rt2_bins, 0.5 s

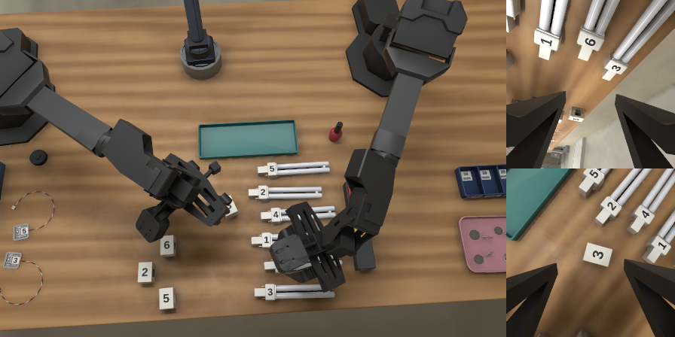R 384 -4 114, -13 32 -94, 81 58 9, 58. L 533 113 113, 11 -53 -84, 97 26 -3, 43. Camera 621 38 882, -34 5 -94, 14 99 0

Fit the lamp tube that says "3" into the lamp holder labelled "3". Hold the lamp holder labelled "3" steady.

0 133 136 103 135 143 78 31 153 116 99 110 105 68 88
